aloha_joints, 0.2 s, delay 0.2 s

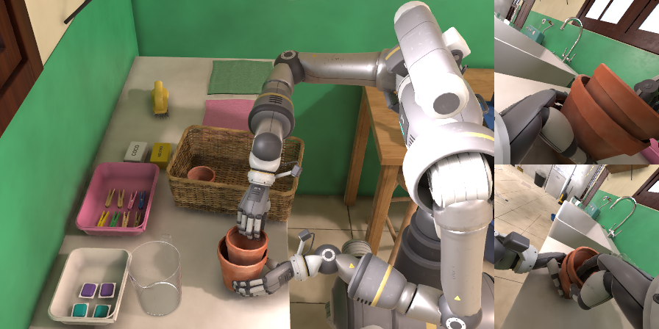R joints 93 25 -96 107 -109 43 -160, 501 104 118, -7 9 -99, 36 93 6, 13, tips 15 39 98, 17 65 105, 3 65 104, -10 64 101, -23 72 92. L joints -2 17 -21 117 -60 -43 153, 536 171 48, 90 -39 -21, -40 -92 -1, 81, tips 8 13 102, 19 -88 103, 5 -87 105, -10 -87 103, -23 -84 88. Torso joints 229. Camera 506 970 1077, 2 -76 -65, -100 -4 0
[-0.041, 0.303, -0.369, 2.051, -1.045, -0.758, 2.671, 1.00, 0.008, 0.013, 0.102, 0.019, -0.088, 0.103, 0.005, -0.087, 0.105, -0.010, -0.087, 0.103, -0.023, -0.084, 0.088, 1.630, 0.429, -1.671, 1.873, -1.909, 0.752, -2.789, 0.17, 0.015, 0.039, 0.098, 0.017, 0.065, 0.105, 0.003, 0.065, 0.104, -0.010, 0.064, 0.101, -0.023, 0.072, 0.092, 0.229]

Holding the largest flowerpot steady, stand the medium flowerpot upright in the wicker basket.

[-0.034, 0.306, -0.363, 2.049, -1.028, -0.762, 2.667, 0.91, 0.010, -0.018, 0.105, 0.018, -0.072, 0.106, 0.004, -0.073, 0.105, -0.010, -0.082, 0.104, -0.023, -0.085, 0.087, 1.628, 0.416, -1.674, 1.859, -1.901, 0.758, -2.791, 0.00, 0.016, 0.047, 0.094, 0.017, 0.045, 0.100, 0.003, 0.057, 0.103, -0.010, 0.064, 0.102, -0.023, 0.069, 0.092, 0.229]
